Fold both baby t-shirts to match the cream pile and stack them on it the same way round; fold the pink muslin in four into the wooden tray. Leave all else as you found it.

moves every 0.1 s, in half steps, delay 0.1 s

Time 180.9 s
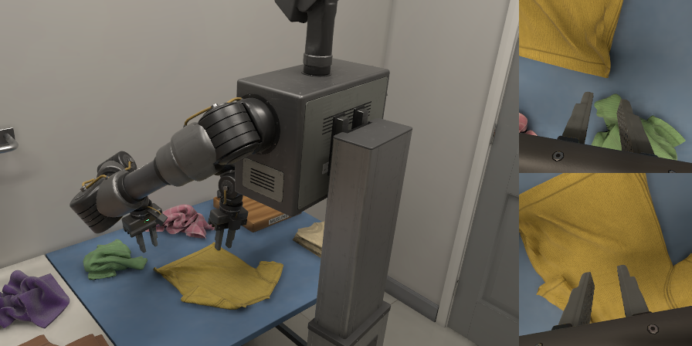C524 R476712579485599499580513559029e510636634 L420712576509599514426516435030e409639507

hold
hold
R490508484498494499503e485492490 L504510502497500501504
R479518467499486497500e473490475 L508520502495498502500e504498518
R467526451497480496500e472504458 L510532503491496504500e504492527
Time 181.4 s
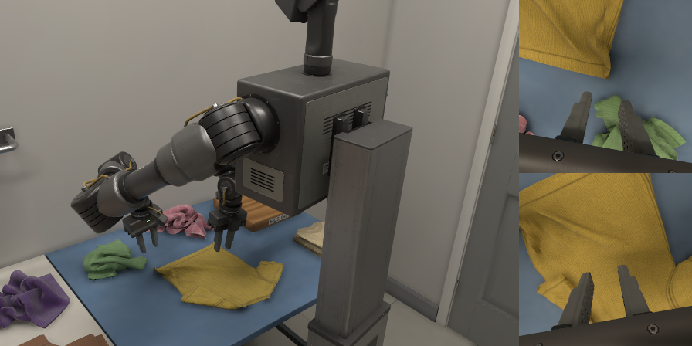C524 R475713576486599498577512562032e507635632 L421714576508599512426514435034e409639509

R461530444497478496500 L510536503491496504500e503490533
R462534442497476496500 L512540504489498503500e506492537
R464534443496476498500 L513538505489498503500e509492539
R469532450496478498500 L512536504490496506500e510492537
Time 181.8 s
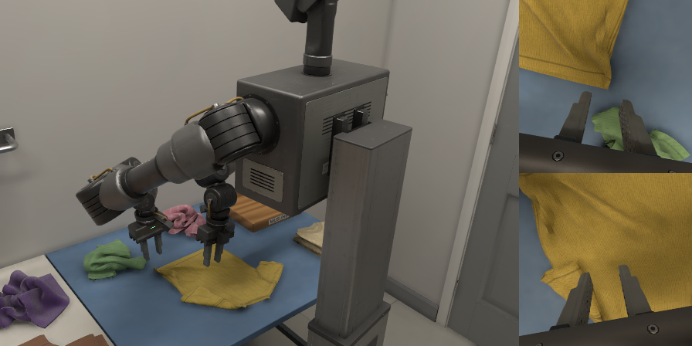C524 R467720564490599494567511574032e502638621 L423722577505600505427507432034e411637516

R475530460498482499500 L510532503493498505500
R484530469500484500500 L507528504495500504500
R489530478499488502500 L506526501496500503500
R494528486501490503500 L506522501498500504500
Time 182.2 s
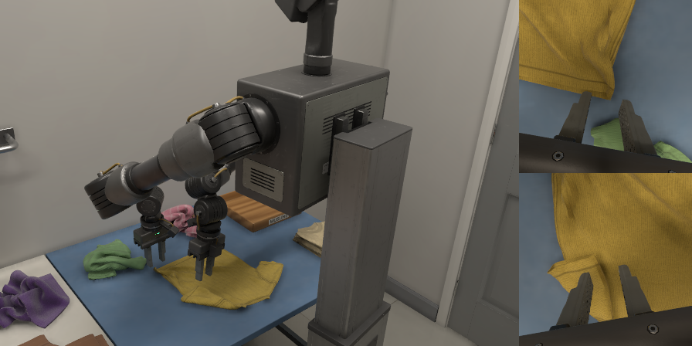C524 R463726558491599492558512581032e499639613 L425728577502600501427502431034e413638521

R496526487502492501500 L506520501498500504500
R497522487502492501500 L505518503498500504500
R497518492 L505514503
L504508502
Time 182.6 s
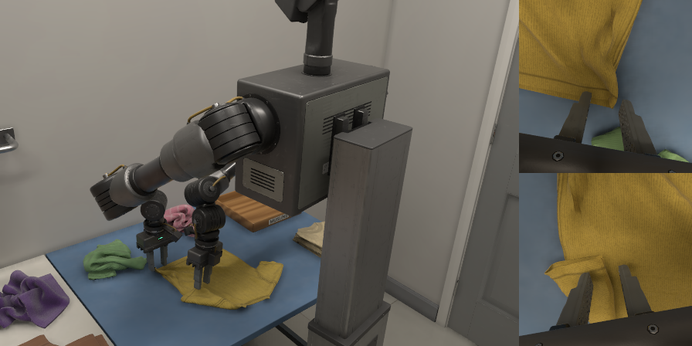C524 R462731555491599493554511584032e499641610 L426731578500600500427500431034e416640522

R501504498500498500500
R500500500
hold
hold
R500502500 L499504497
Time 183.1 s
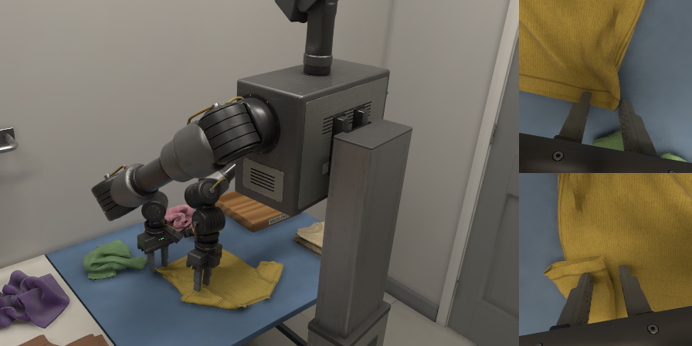C524 R462732555491599493553511584032e499641609 L426732578500600500427500431034e416640522

R500506500497502501500 L501506498
R500508500 L501508498
R500508500500502500495 L500506500
R501504498500500500500
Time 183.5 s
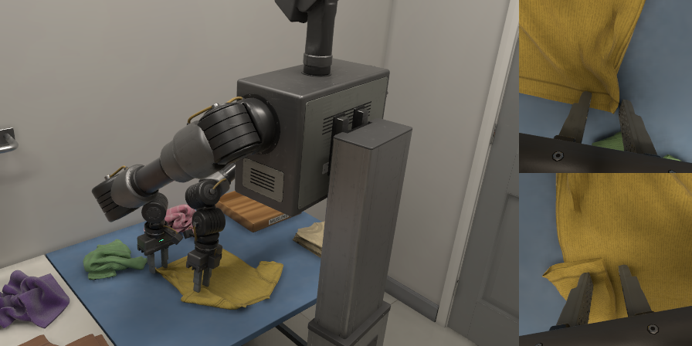C524 R462733555490599492554512584032e500642609 L426733578500600500427500431034e416641522

R498502495500500500490
R497500494
R497500494500500500495
R497500496
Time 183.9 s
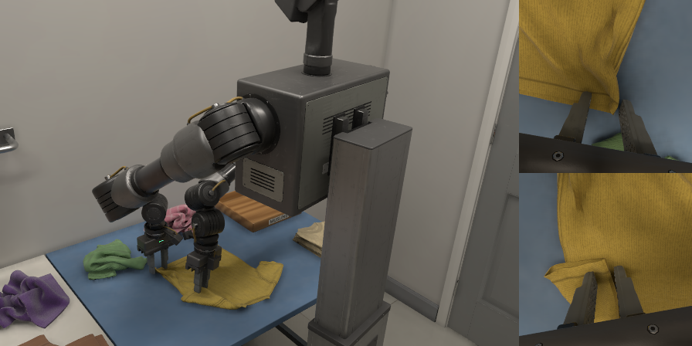C524 R461733554491599492554512584017e499642608 L426733578500600500427500431034e416641522

R497500496500500500494
R498500495
R497500494500500500497
R497500494
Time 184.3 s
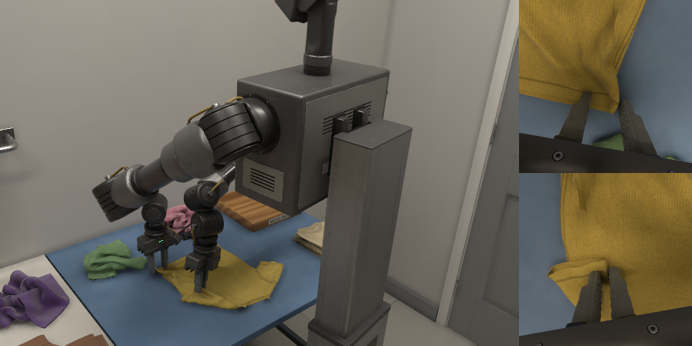C524 R461733553491599492554512584007e499642607 L426733578500600500427500431034e416641522

R496500495500500500495
R497500496
R497498496
hold
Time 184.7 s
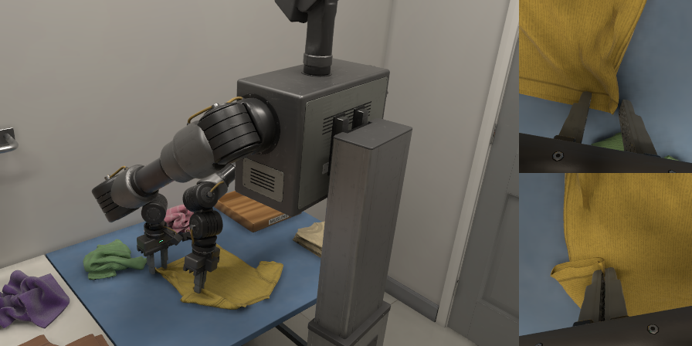C524 R460733553490599492554512583003e499642606 L426733578500600500427500432034e416641522

hold
hold
R500500500
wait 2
L502502501
L502504501
L500506500
L500506500
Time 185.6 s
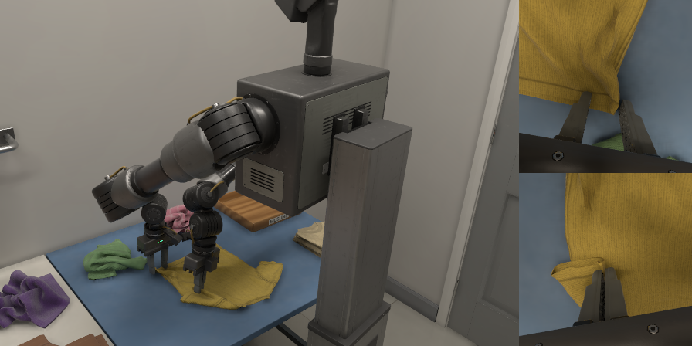C524 R460733552490599491554513583003e499642606 L426734578501600501427501432034e416641522

L500504500
L500504500
L500504500499498502495
L503504504
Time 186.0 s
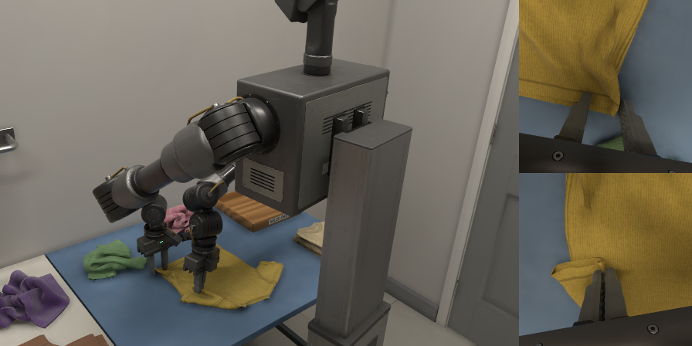C524 R460733552490599491554513583003e499642606 L426735578501600500427501432034e417641522

L504502505499498502492
L504502505
L504504505498498504494
L504504505
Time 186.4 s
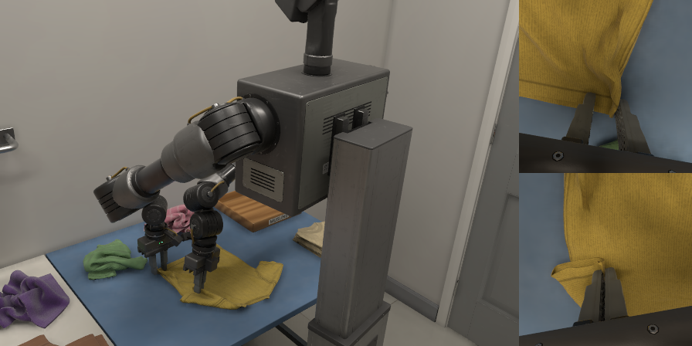C524 R460733553490599491554513583003e499642607 L427735578502600501427502432020e417641523

L504504505498498504496
L504506505
L504506505498496504496
L506504505
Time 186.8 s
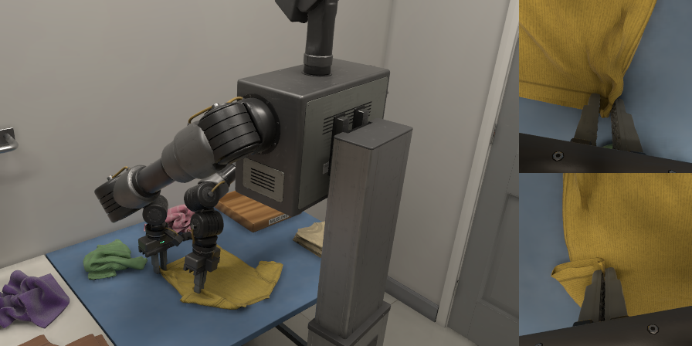C524 R460733553489599491555514582003e499642607 L427735579502600501426502432012e417641523

L506504505497496505497
L507506508
L507506508497496505495
hold
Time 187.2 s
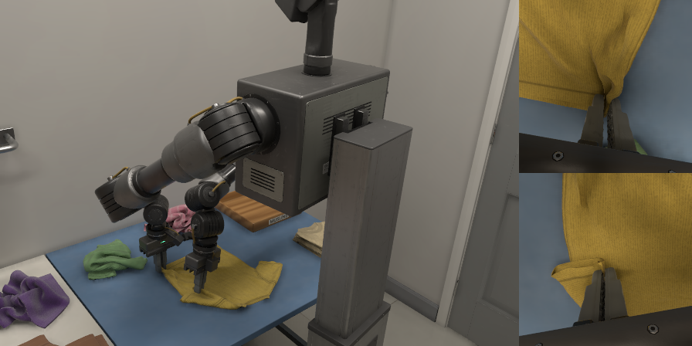C524 R460733553488599490555515582003e500642608 L428735580502600501426503433004e418642523

L504504505
hold
L504506505
hold
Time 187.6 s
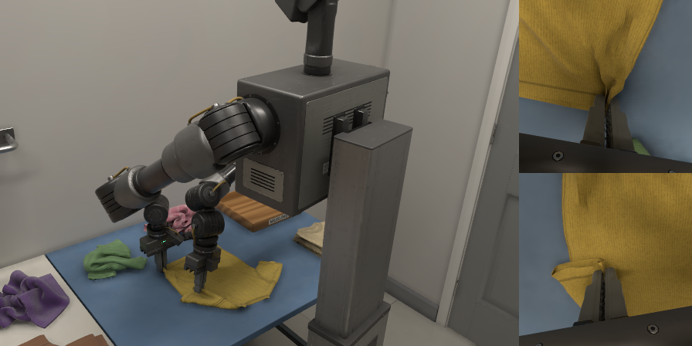C524 R460733553488599490555515582003e500642608 L428735580503600502426503433004e418642523

hold
hold
R502492496 L504496505494494508500
R506484497505496494500 L508488506492492512500
R508476497508496493500 L509478509491490513500
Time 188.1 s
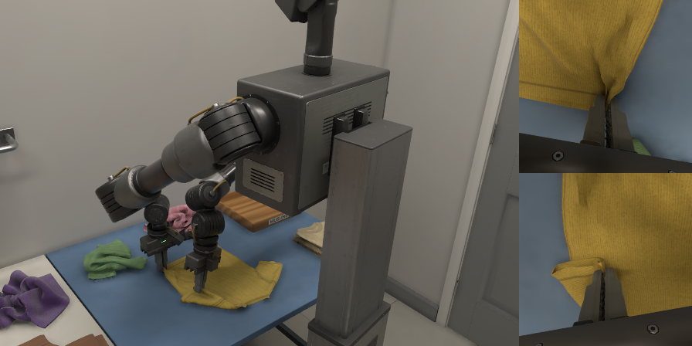C524 R461732553488599490556515581003e500642609 L429734580502600501426502433004e418641524

R509474496509496491500 L511474510488490514500
R508476493 L510476512487488516500
R508482493 L508482511e520484553
R506488492512490490500 L507490508489486512500
